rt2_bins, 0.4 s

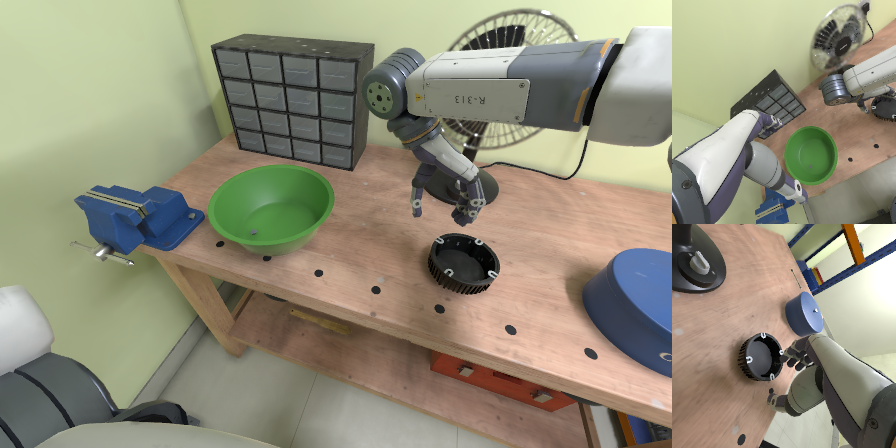R 520 -25 1024, -26 -5 -96, 24 -97 -2, 53, tips 15 13 124, 21 81 126, 4 81 125, -13 81 122, -27 83 109. L 391 233 1339, 0 0 -100, -100 0 0, 96, tips 15 12 123, 21 -106 124, 4 -106 125, -13 -107 122, -28 -104 102. Camera 127 27 1343, 67 23 -70, 33 -94 0

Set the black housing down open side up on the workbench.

1 128 128 128 128 128 128 114 128 128 128 128 128 128 128 128 128 128 128 128 128 128 128 128 128 128 128 128 128 0 128 128 128 128 128 128 128 128 128 128 128 128 128 128 128
